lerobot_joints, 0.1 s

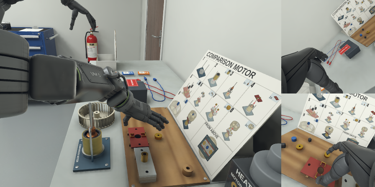R joints 99 29 -115 99 54 -45 102, 580 -27 926, 0 35 -94, 100 -6 -2, 81, tips 13 1 104, 20 78 106, 4 129 86, -14 113 88, -30 99 75. L joints 43 115 -20 118 107 -67 19, 384 421 1169, 0 0 -100, -100 0 0, 81, tips 13 10 103, 18 -89 104, 3 -90 105, -11 -90 102, -24 -88 86. Torso joints 703. Base. Camera 487 -562 1266, 16 90 -40, 99 -16 4
{"right_j1.pos": 99.2, "right_j2.pos": 29.1, "right_j3.pos": -115.4, "right_j4.pos": 99.5, "right_j5.pos": 53.6, "right_j6.pos": -44.8, "right_j7.pos": 102.0, "right_grip.pos": 100, "right_thumb_x.pos": 12.6, "right_thumb_y.pos": 0.7, "right_thumb_z.pos": 104.4, "right_index_x.pos": 20.1, "right_index_y.pos": 77.9, "right_index_z.pos": 105.7, "right_middle_x.pos": 3.6, "right_middle_y.pos": 128.9, "right_middle_z.pos": 85.6, "right_ring_x.pos": -13.8, "right_ring_y.pos": 112.7, "right_ring_z.pos": 88.3, "right_little_x.pos": -30.4, "right_little_y.pos": 99.1, "right_little_z.pos": 75.3, "left_j1.pos": 42.5, "left_j2.pos": 115.3, "left_j3.pos": -20.2, "left_j4.pos": 117.8, "left_j5.pos": 107.4, "left_j6.pos": -66.9, "left_j7.pos": 18.5, "left_grip.pos": 100, "left_thumb_x.pos": 12.6, "left_thumb_y.pos": 10.4, "left_thumb_z.pos": 103.3, "left_index_x.pos": 17.7, "left_index_y.pos": -89.1, "left_index_z.pos": 104.2, "left_middle_x.pos": 3.3, "left_middle_y.pos": -89.6, "left_middle_z.pos": 105.2, "left_ring_x.pos": -10.6, "left_ring_y.pos": -90.1, "left_ring_z.pos": 102.1, "left_little_x.pos": -23.7, "left_little_y.pos": -87.9, "left_little_z.pos": 85.7, "t1.pos": 703.3, "forward.pos": 0.0, "left.pos": 0.0, "turn_left.pos": 0.0}

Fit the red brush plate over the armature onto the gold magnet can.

{"right_j1.pos": 98.8, "right_j2.pos": 29.1, "right_j3.pos": -115.5, "right_j4.pos": 99.3, "right_j5.pos": 53.2, "right_j6.pos": -44.7, "right_j7.pos": 102.2, "right_grip.pos": 100, "right_thumb_x.pos": 12.6, "right_thumb_y.pos": 0.4, "right_thumb_z.pos": 104.4, "right_index_x.pos": 20.1, "right_index_y.pos": 78.0, "right_index_z.pos": 105.7, "right_middle_x.pos": 3.7, "right_middle_y.pos": 128.5, "right_middle_z.pos": 86.1, "right_ring_x.pos": -14.7, "right_ring_y.pos": 116.8, "right_ring_z.pos": 86.3, "right_little_x.pos": -32.0, "right_little_y.pos": 102.6, "right_little_z.pos": 72.7, "left_j1.pos": 42.5, "left_j2.pos": 115.3, "left_j3.pos": -20.1, "left_j4.pos": 117.8, "left_j5.pos": 107.4, "left_j6.pos": -66.9, "left_j7.pos": 18.5, "left_grip.pos": 100, "left_thumb_x.pos": 12.6, "left_thumb_y.pos": 10.4, "left_thumb_z.pos": 103.3, "left_index_x.pos": 17.7, "left_index_y.pos": -89.1, "left_index_z.pos": 104.2, "left_middle_x.pos": 3.3, "left_middle_y.pos": -89.6, "left_middle_z.pos": 105.2, "left_ring_x.pos": -10.6, "left_ring_y.pos": -90.1, "left_ring_z.pos": 102.1, "left_little_x.pos": -23.7, "left_little_y.pos": -87.9, "left_little_z.pos": 85.7, "t1.pos": 703.3, "forward.pos": 0.0, "left.pos": 0.0, "turn_left.pos": 0.0}
